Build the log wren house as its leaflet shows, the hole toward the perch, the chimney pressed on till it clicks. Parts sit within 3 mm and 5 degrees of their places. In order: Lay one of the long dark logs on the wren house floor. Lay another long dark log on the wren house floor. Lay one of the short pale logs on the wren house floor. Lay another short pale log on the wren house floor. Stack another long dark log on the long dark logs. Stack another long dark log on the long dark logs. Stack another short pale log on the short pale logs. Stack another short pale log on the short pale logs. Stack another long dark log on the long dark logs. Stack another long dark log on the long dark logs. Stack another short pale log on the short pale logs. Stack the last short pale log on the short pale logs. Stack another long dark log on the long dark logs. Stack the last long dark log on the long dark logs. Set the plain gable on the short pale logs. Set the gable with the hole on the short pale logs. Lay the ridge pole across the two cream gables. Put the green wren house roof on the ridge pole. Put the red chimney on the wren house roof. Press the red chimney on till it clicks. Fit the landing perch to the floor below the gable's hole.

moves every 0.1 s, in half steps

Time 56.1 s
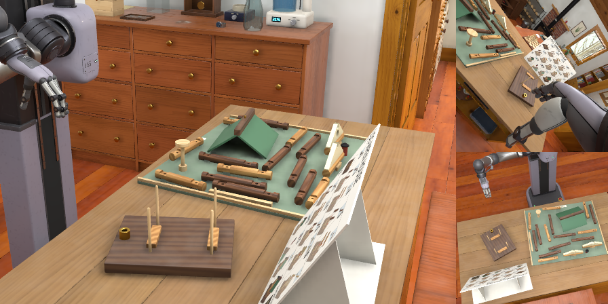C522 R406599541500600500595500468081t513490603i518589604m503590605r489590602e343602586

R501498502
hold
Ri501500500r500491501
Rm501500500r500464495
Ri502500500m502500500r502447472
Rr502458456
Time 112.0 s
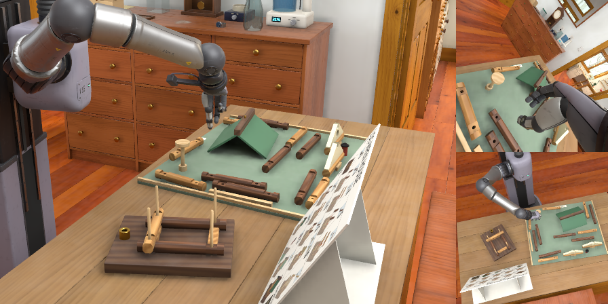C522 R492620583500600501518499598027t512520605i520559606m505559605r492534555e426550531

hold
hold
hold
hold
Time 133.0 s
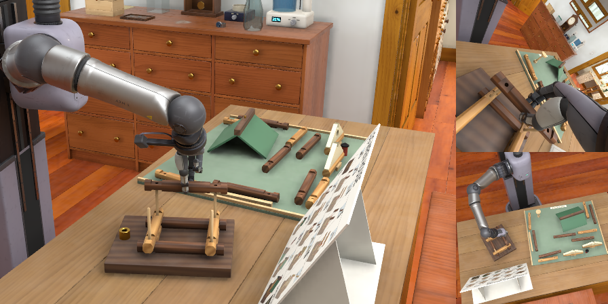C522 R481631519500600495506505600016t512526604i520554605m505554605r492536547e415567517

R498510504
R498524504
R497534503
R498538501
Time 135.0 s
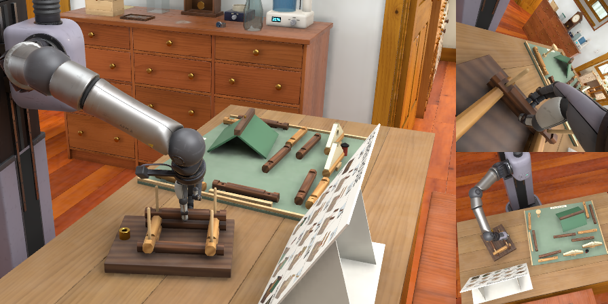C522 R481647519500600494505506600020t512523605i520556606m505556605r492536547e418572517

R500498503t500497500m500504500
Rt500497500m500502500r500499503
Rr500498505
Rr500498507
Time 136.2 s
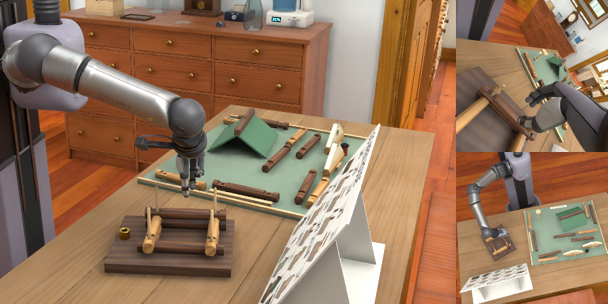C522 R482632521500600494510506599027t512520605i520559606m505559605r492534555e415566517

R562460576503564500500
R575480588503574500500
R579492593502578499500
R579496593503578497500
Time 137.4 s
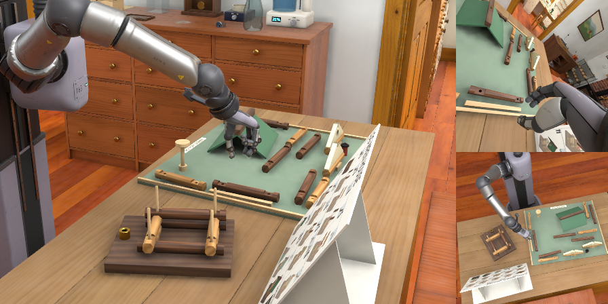C522 R509627553497600499586503551027t512520605i520559606m505559605r492534555e426548533

hold
hold
hold
Re495510488
R500498503e491522476
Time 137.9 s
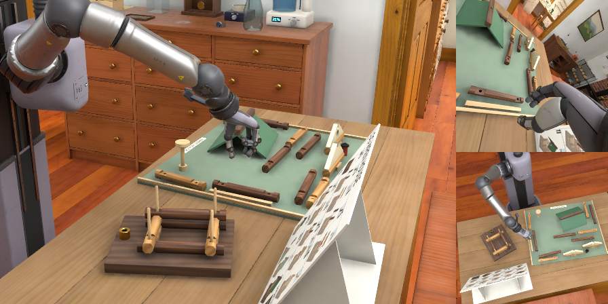C522 R509627553497600499586503551027t512520605i520559606m505559605r492534555e426549533

Re488534466
Re487542462
Re485548460
Re485554460
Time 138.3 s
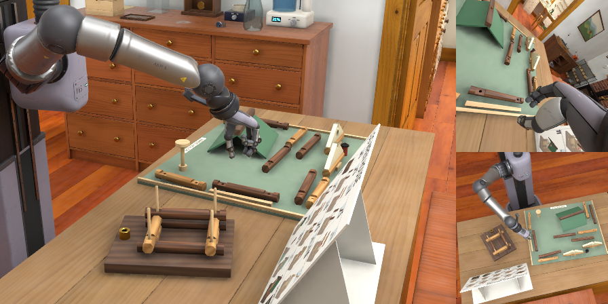C522 R509627553497600499586503551027t512520605i520559606m505559605r492534555e424555527

Re487558462
Re489560465
Re489562468
Re490564472
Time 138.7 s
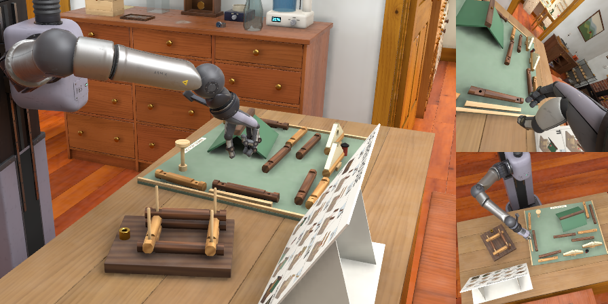C522 R509627553497600499586503551027t512520605i520559606m505559605r492534555e422565521

Re491564476
Re496560483
hold
hold
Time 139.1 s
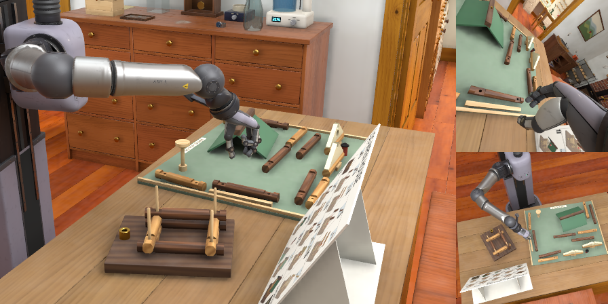C522 R509627553497600499586503551027t512520605i520559606m505559605r492534555e421575518

hold
hold
hold
B499507500
B496520500
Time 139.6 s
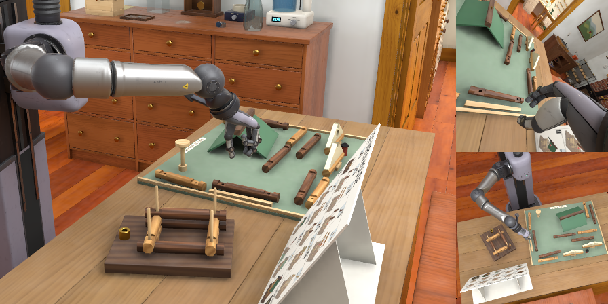C522 R509627553497600499586503551027t512520605i520559606m505559605r492534555e421575518

B493536500
B492548500
B491553500
B491551500
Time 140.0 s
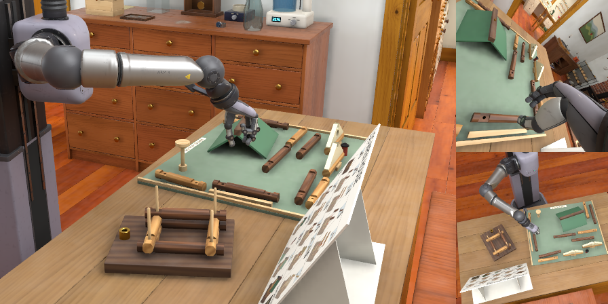C522 R509626573497600499586503551027t512520605i520559606m505559605r492534555e421575537

B492543500
B495530500
B498513500
hold
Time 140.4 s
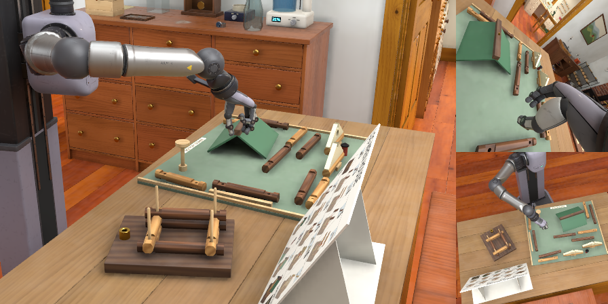C522 R509626588497600498586503551027t512520605i520559606m505559605r492534555e421575551

hold
hold
hold
hold
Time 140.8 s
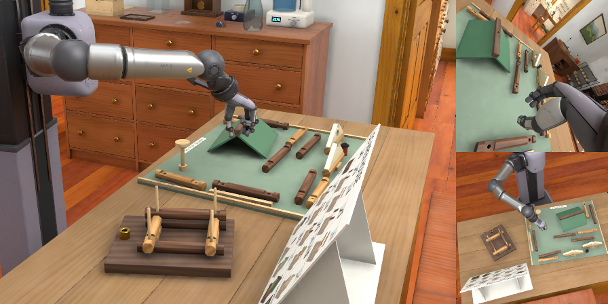C522 R509627586497600499586503551027t512520605i520559606m505559605r492534555e421575550

hold
hold
R518498524500516500500
R539498551500534500500
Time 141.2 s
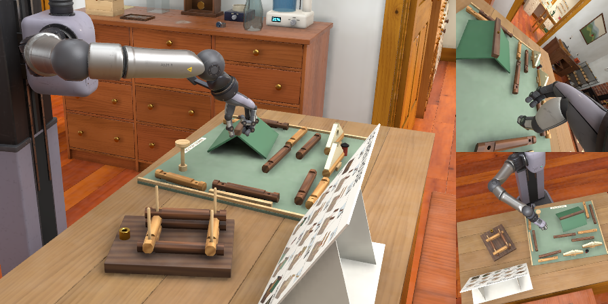C522 R510627586497600499587503550027t512520605i520559606m505559605r492534555e422575551

R565498582500554497500
R581498599500568497500e586460577
R590502610499578496500e601462604
R594508611499582496500e606474625
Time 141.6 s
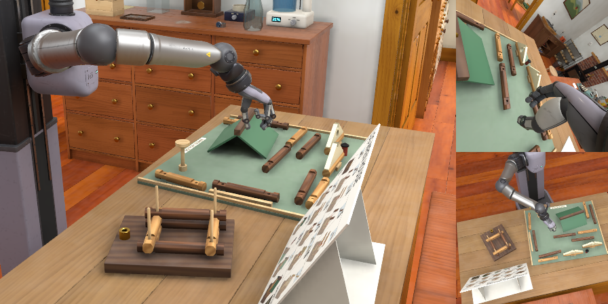C522 R522627601497600500599503516027t512520605i520559606m505559605r492534555e435568563

R588530607499584496500e603498638
R576554593499580496500
R552576566499570496500
R530582540499554496500
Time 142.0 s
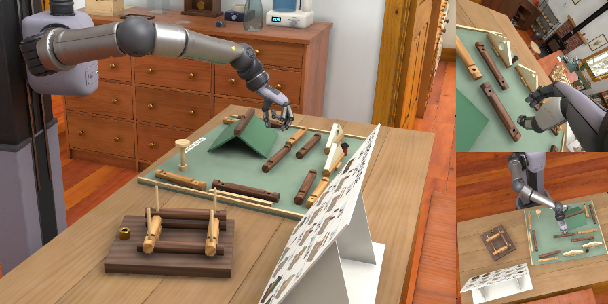C522 R535635617499600500596501471027t512520605i520559606m505559605r492534555e451570585

R511574517499534496500
R502556506
R498534501
R498514501500502500500
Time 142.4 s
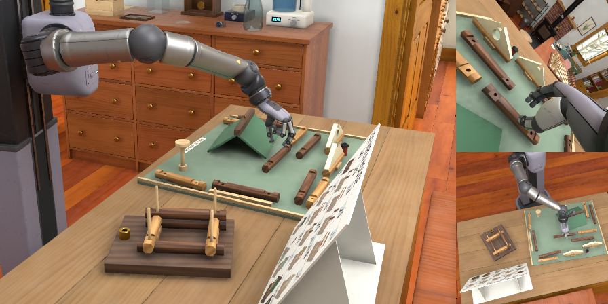C522 R537645619500600500590500457027t512520605i520559606m505559605r492534555e454575592

hold
hold
hold
R497512500
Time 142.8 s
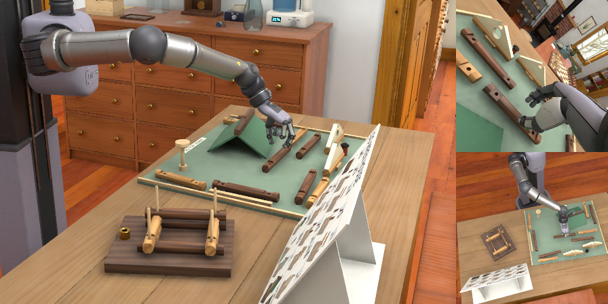C522 R537646619500600500590500457027t512520605i520559606m505559605r492534555e454576592

R496528498
R496542498
R496548501
R496546501e505532503
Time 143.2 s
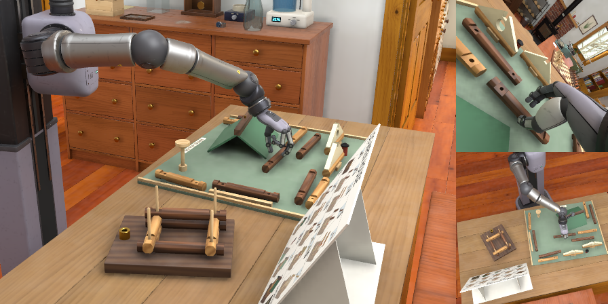C522 R537653619500600500590500457027t512520605i520559606m505559605r492534555e455579593

R498538501
hold
R498510501
hold
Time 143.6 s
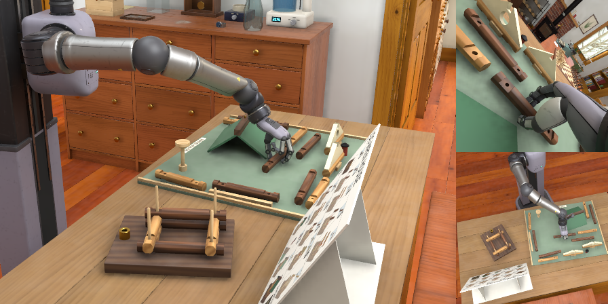C522 R537657619500600500590500457027t512520605i520559606m505559605r492534555e455582593

hold
hold
Rt500506500i500494500m500495500
hold
Ri500494500m500495500
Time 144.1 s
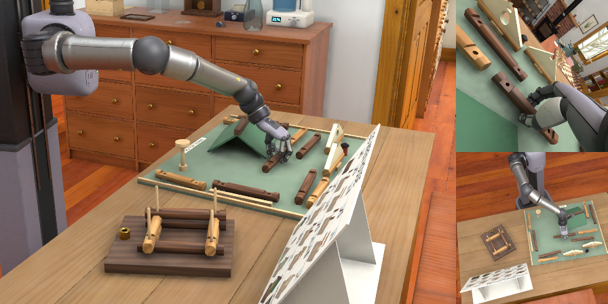C522 R537657619500600500590500457018t512524605i520555606m505555605r492534555e455582593

Rt500503500i500496500m500495500
Rt500501500i500498500m500499500
Rt501506498i500497499m500498499
Rt501511497i499495498m500497498r500500498
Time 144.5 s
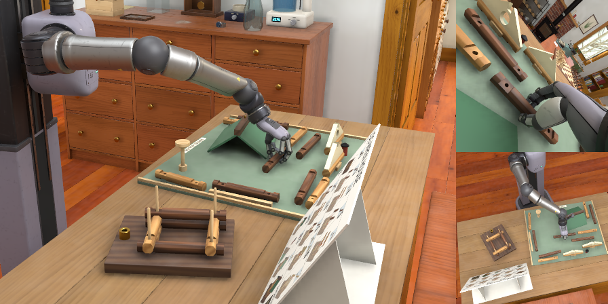C522 R537657619500600500590500457017t512524605i520553606m505554606r492534555e455582593

Rt502514496i499493498m500495498
R498490501t501512497r500500497
R498476501t501512497i499493498m499494498
R498448501500504500500r500500498
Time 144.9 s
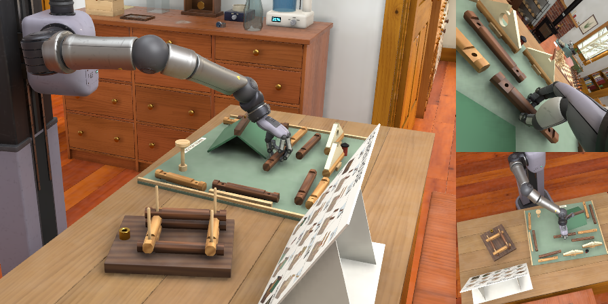C522 R537655619500600500590500457016t512525605i520553606m505554605r492534552e455582593

R498420501500510500500r500500498
R497388497500516500500
R494364492500524500500t502513496m500495498r500500498e486432496
R483360473500530500500e479434481
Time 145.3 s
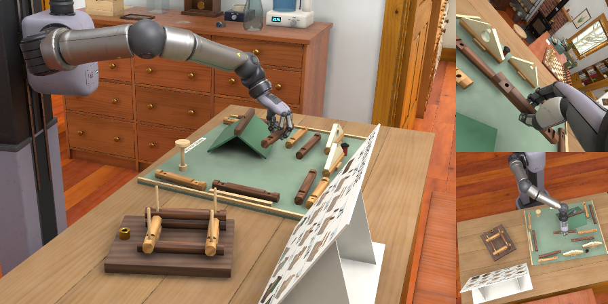C522 R536637618500600500585500448016t512525605i520553606m505553605r492534550e454572592

R469374440500534500500r500501498
R452406404500534500500
R441442378500534500500
R432474364500534500500r500501499e442472411
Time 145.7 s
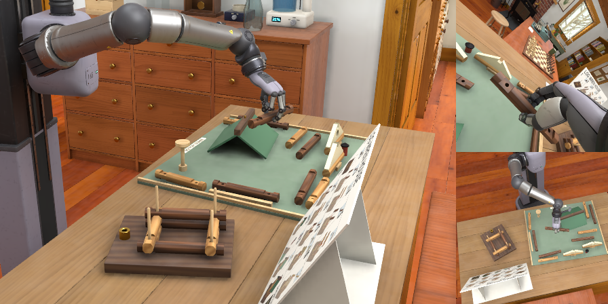C522 R529622601501600500573500432016t512525605i520553606m505553605r492535548e447562583

R431490360500534500500e439486410
R432498357498534501500e437496414
R432498357498532501500
R429498357498532501500
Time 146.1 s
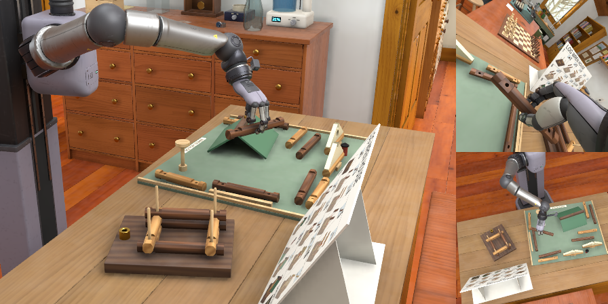C522 R518622577500600500558500419016t512525605i520553606m505553605r492536548e437560568

R430498358500534500500
R430498358500534500500e432510439
R432498357500534500500e433516444
R432498357500534500500e434520448
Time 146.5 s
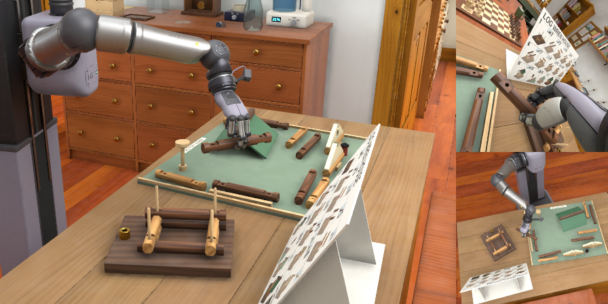C522 R506621552501600500541500409016t512525605i520553606m505553605r492536548e425561557

R432498357500534500500e440520456
R432498357498534501500e445522462
R432498357498534501500e451522468
R433498358498534501500e456522474
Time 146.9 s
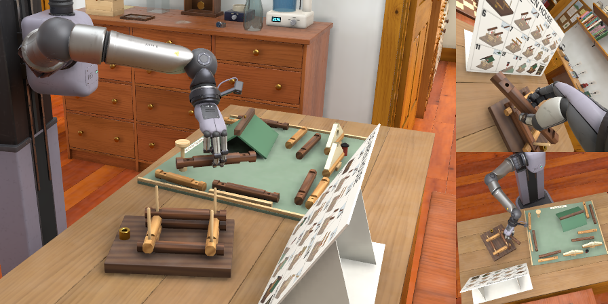C522 R495622527500600500522500403016t512525605i520553606m505553605r492536548e415565550

R430498358500534500500e464522478
R434500363500532500500e472520484
R437502370500530500500e485520489
R447512391498526501500
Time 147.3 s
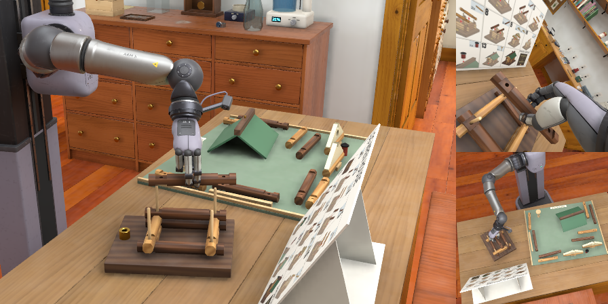C522 R484622504500600501504501400016t512525605i520553606m505553605r492536548e410568547

R460524419498520501500
R474534449497514500500
R487536475
R494528492
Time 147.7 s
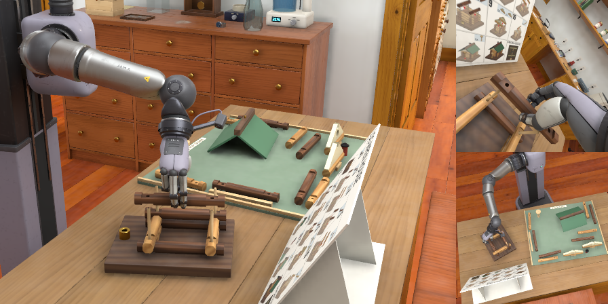C522 R480628495500600500496500400016t512525605i520553606m505553605r492536548e411571547

hold
hold
hold
R500498503
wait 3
R501498504500502500500
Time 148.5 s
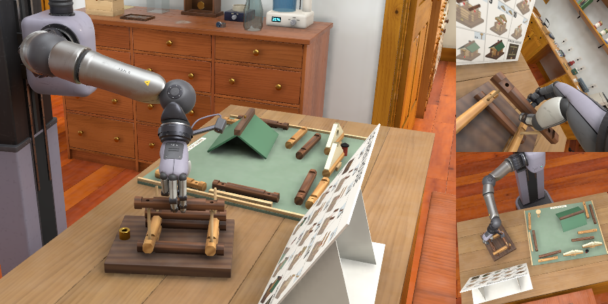C522 R480629495500600500496500400016t512525605i520553606m505553605r492536548e411572547

R501500507500504500500t501512497r500501499
R501504507
R499506506
R500506503
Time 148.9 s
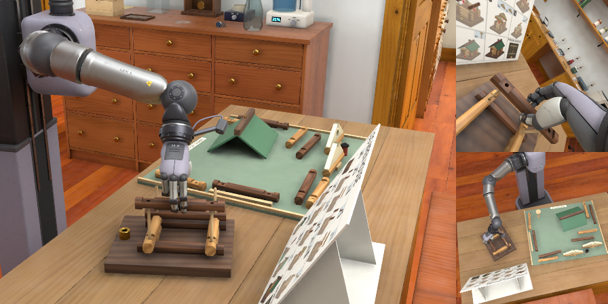C522 R480630495500600500494500400016t512525605i520553606m505553605r492536547e411572547

R500506503
R500506503
R500506503
R500506503
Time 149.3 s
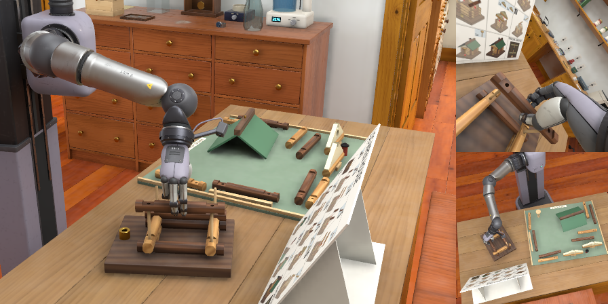C522 R480631495500600500494500400016t512525605i520553606m505553605r492536547e412572547

hold
hold
hold
hold
R497498500
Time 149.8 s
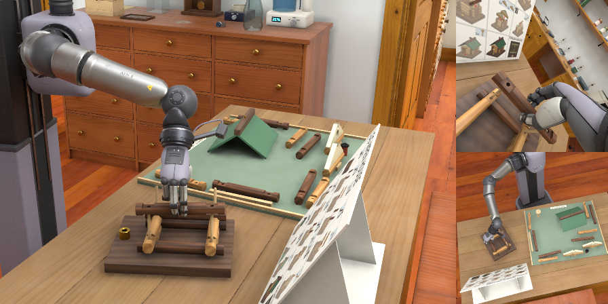C522 R480632495500600500494500400016t512525605i520553606m505553605r492536547e412572547

R496498498
hold
R500496500
hold
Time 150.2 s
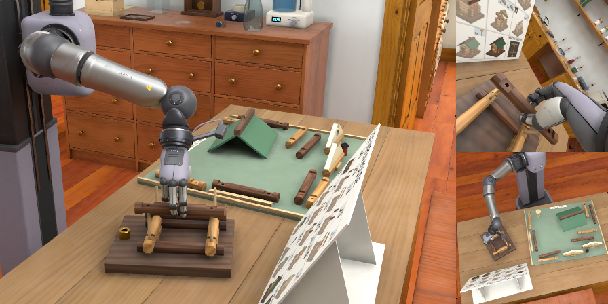C522 R480632495500600500494500400016t512525605i520553606m505553605r492536547e412572547

R503496503
R501498504
R498498504
hold
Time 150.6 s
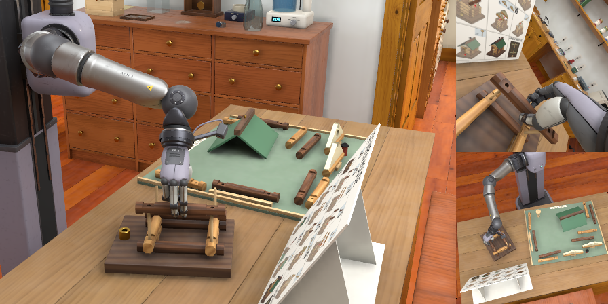C522 R481632495500600500494500400016t512525605i520553606m505553605r492536547e412572547

hold
R498498501
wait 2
R500510503500502500500
R500522503
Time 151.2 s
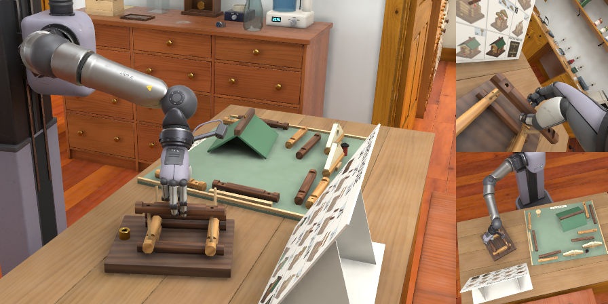C522 R480632495500600500494500400016t512525605i520553606m505553605r492536547e412572547

R498534501
R498536501
R497538503
R498538504497500500500
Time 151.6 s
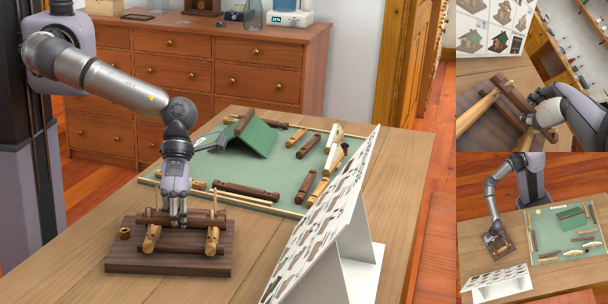C522 R480639495500600500493500400016t512525605i520553606m505553605r492536547e413574547

R498540504
R500538503499502498500
R498534501
R498526501
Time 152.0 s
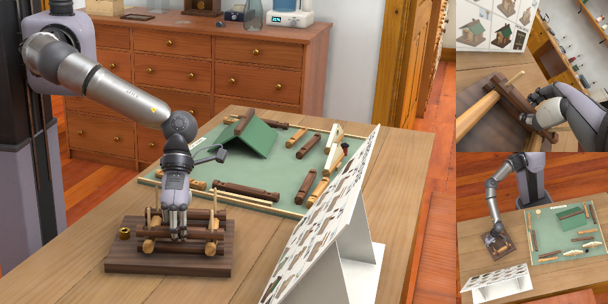C522 R480646495501600499492499400016t512525605i520553606m505553605r492536547e415576547

R497516503
hold
hold
hold
Rt501510497i499495498m500496498
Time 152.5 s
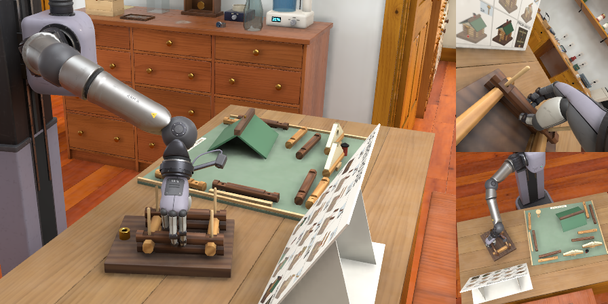C522 R480648495501600499492499400016t512525605i520553606m505553605r492536547e415577547

Rt500503499i500498499m500499499
Rt500499500i500501500m500501500
Rt500498500i500502500m500502500
Rt500497500i500503500m500503500
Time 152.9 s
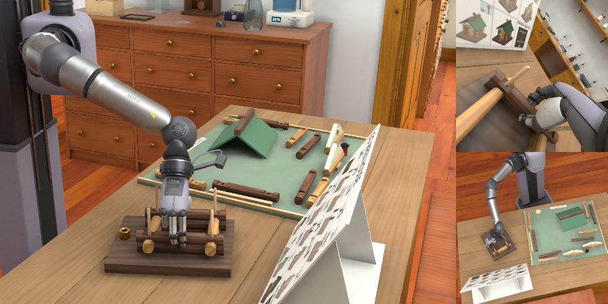C522 R480648495501600499492499400020t512523605i520555606m505555605r492536547e415577547

R500498503t500496500i500504500m500504500
Rt500496500i500505500r500499504
Ri500503500m500502500r500497505
Rt501499500r500498506
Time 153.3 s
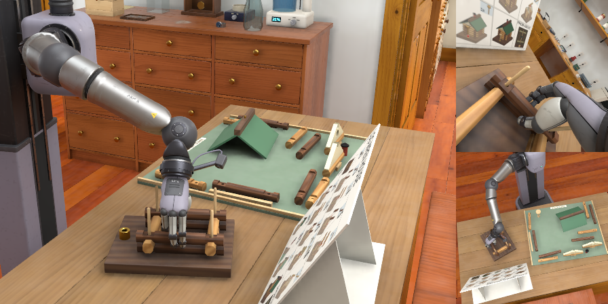C522 R480648495501600499492499400028t512519605i520559606m505559605r492534551e415577547

Rr500499505
R498494501
R498480501t500501500r500500502e492500496
R498458501e491492495
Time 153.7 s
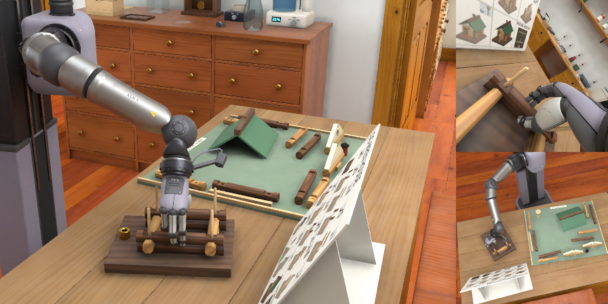C522 R480646495501600499492499400027t513519605i520559606m505559605r492534555e415577547

R500424503e483478496
R499400506498496501500e473470496
R498402525501478502500
R497420549501458502500
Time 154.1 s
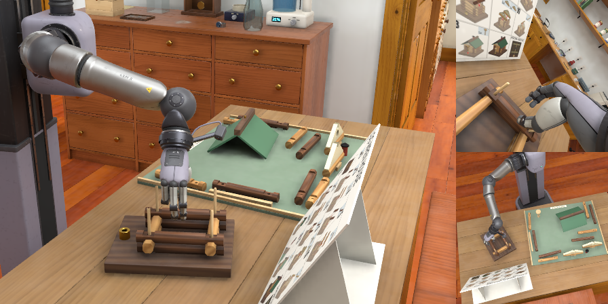C522 R480632497500600500499500400027t513520605i520559606m505559605r492534555e411573546

R493450576504436502500
R492472594504424502500
R493488604506416501500
R494494609506414501500
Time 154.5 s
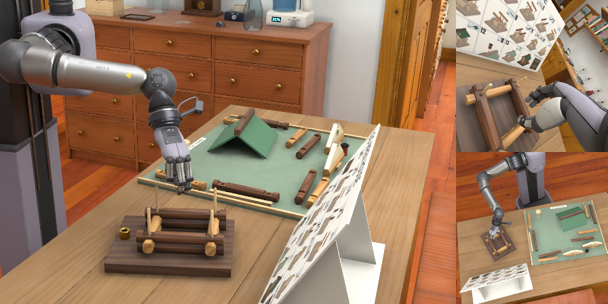C522 R479627512499600502541502409027t513520605i520559606m505559605r492534555e395575542

R495498610505412503500
R495498610504412505500
R495498610504412505500
R494498609504414505500
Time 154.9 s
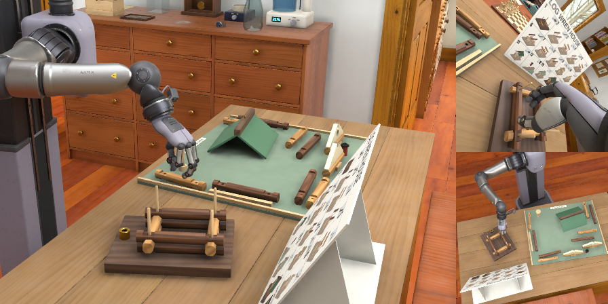C522 R478627531495600503581505441027t513520605i520559606m505559605r492534555e385583541

R494500609504414505500
R494500609504414505500
R494500609502412506500
R492498610502412506500
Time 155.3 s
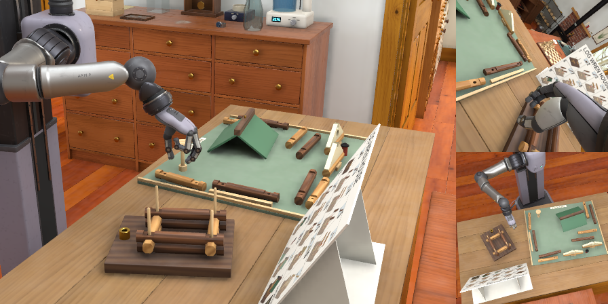C522 R476627549491600501599509488027t513520605i520559606m505559605r492534555e383586541

R492498610499412506500
R492500610499412506500
R494506609499414506500
R492514607499414506500
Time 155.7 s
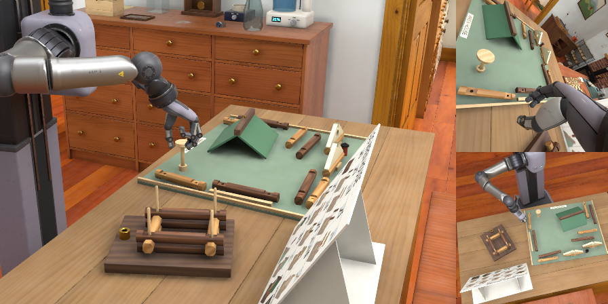C522 R475627567489599495592512538027t513520605i520559606m505559605r492534555e386581541

R493534599498414504500
R493552586498414504500e558470507
R494572562498422504500
R498580538500432503500
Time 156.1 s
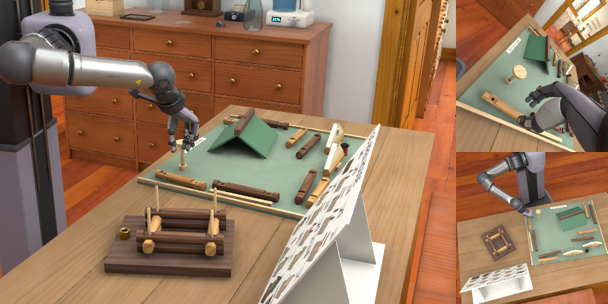C522 R474637580490599488563515576027t513520605i520559606m505559605r492534555e395575542

R500570518498456501500
R499554508
R498530504
R498514501
